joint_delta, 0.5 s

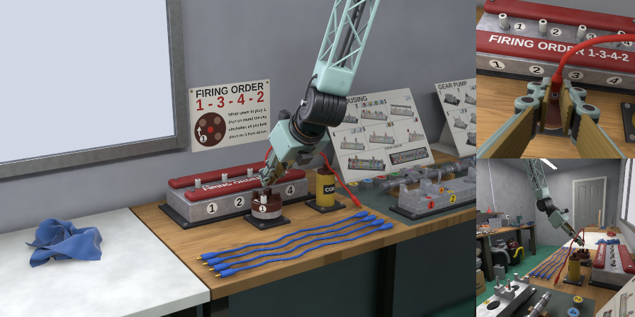R joints 38 46 118 -111 37 158, 565 -650 141, 0 -70 -71, -100 0 0, 14. Torso joints 221. Camera 1348 615 653, -46 -84 -29, -87 48 -3

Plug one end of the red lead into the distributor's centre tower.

R499503499501503498486
